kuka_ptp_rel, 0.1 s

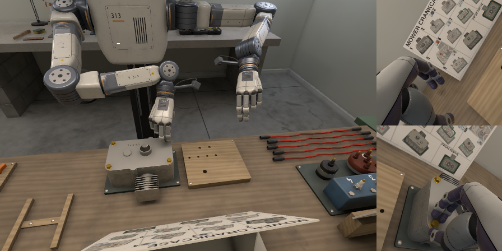R joints 66 -2 -91 99 29 -110 108, 457 104 118, 5 -2 -100, 96 -28 5, 15, tips 15 32 124, 24 62 125, 6 61 125, -10 40 63, -22 39 57. L joints 88 93 -99 127 52 -34 24, 490 362 217, 32 10 -94, -86 44 -25, 50, tips 15 -15 124, 24 -79 126, 6 -79 125, -10 -40 66, -21 -39 60. Torso joints 783. Base. Camera 991 80 604, -76 14 -63, 16 99 3

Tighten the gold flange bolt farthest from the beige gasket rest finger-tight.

R: PTP_REL {A1 1.36, A2 3.26, A3 -1.08, A4 2.57, A5 0.25, A6 7.82, A7 -7.31}
R: GRIP(15.8)
R: SET_thumb({thumb_x 0.0, thumb_y -1.1, thumb_z 1.4})
L: PTP_REL {A1 -0.02, A2 0.16, A3 0.00, A4 -0.06, A5 0.21, A6 0.17, A7 -0.25}
L: GRIP(49.8)
